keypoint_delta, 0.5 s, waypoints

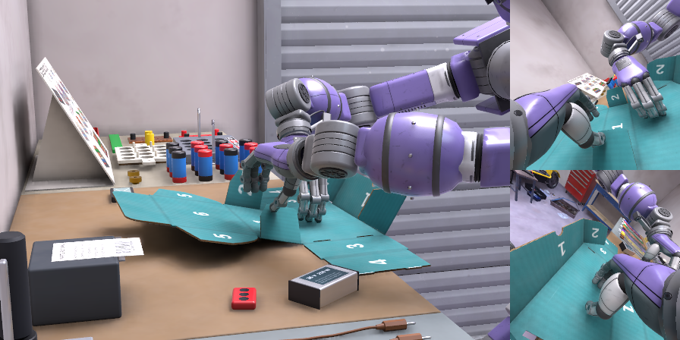R 96 360 1326, -6 100 -5, 30 -3 -95, 37, tips 15 26 123, 21 79 125, 4 77 125, -12 77 121. L 19 301 1214, -30 84 45, 46 54 -70, 32, tips 15 -23 124, 21 -70 125, 4 -70 125, -12 -71 122. Base. Camera 1197, 0 21 98, 100 1 0

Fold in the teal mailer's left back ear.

R499501500495500516505499483t500480501i501495500m500500500r500501500 L498501500494492511508509488t500492500i500510500m500510500r500510500 B500500500
